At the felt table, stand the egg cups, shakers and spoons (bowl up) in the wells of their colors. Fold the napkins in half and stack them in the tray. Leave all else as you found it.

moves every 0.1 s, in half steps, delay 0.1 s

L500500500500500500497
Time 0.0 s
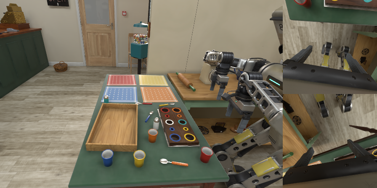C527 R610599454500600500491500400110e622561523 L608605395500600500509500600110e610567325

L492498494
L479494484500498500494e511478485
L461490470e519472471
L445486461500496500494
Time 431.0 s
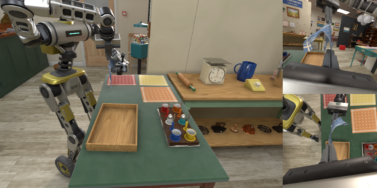C527 R457551451492589544597496524002e395493401 L458578478480489403402509519002e441581598

R498498499502514501500 L504498511
R498498499502514501500 L504498511501500503500
R498498499502512501500 L504498511e491502505
R498498499502512501500 L504498511501500503500e491502505
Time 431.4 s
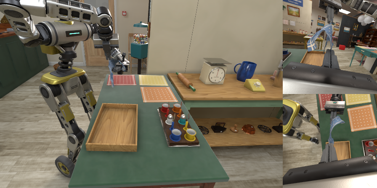C527 R457551451496589546599497515002e392493399 L459578480480489403402506519002e441579600

R497498501502514501500 L504500511e494500504
R496498498502514501500 L506500511501500503500e498496506
R496498498502512501500 L504500511e499494506
R498498499501512503500 L504498511501502503500e499494506
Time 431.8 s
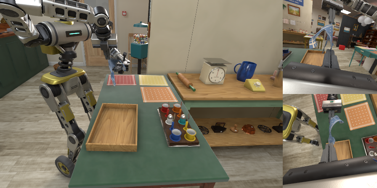C527 R456551451500588547600497505002e390493398 L460577483481490402402505519002e439579601

R498498499501512503500 L504498511501502503500e498496506
R498498499502514501500 L504498511501500503500e496496505
R497498501502514501500 L504498511501500503500e493498506
R498498499502514501500 L504498511e494500504
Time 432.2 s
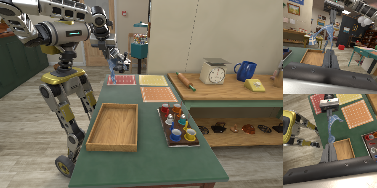C527 R456550451504588548600498495002e388492398 L461577485480490402402503520002e439578602

R498498499502512501500 L504500511501500503500e492502503
R496498498502512501500 L505500509503500503500e494498504
R498498499502512501500 L505498509e498496506
R498498499502510501500 L504498511e499494506
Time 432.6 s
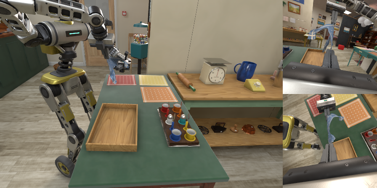C527 R455550451508587549599499486002e385491397 L462577487480491402402501520002e437578603

R498498499502510501500 L503500508501500503500
L500500504
hold
hold
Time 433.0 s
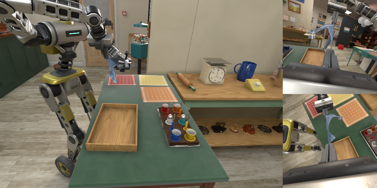C527 R455549451510587549598499481002e383491396 L463577489480492402402500520002e437577604

hold
hold
hold
hold
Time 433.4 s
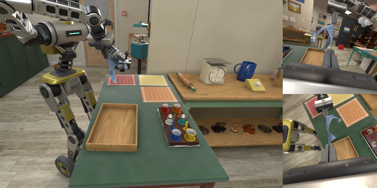C527 R455549451510587549598499481002e383491396 L463576489480492402402500520002e437577604

hold
hold
hold
hold
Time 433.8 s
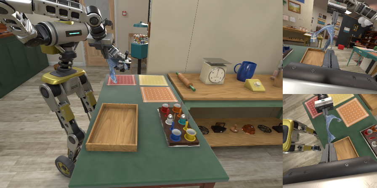C527 R455550451510587549598500481002e383491396 L463576488480492402402500520002e437577604

hold
hold
R499498497 L501502503
R499496493 L501504507
R500494491 L502506510
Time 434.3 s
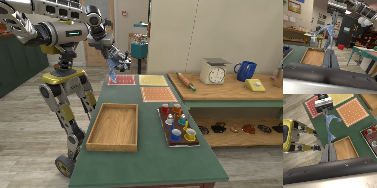C527 R455549450510587549598500481002e383491396 L463577489480492402402500520002e437577604

R500492491 L502506510
R498492490 L502508510e487508499
R498492490 L502508510e484512497
R498492490 L502506510e488508497
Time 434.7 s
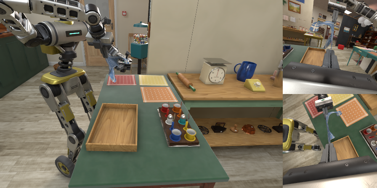C527 R454548448510587549598499481002e382491396 L463578491480491402402500520002e435577605

R500494491 L502506510
R500494491 L502506510
R498494490 L500508509
R498492490 L500508509
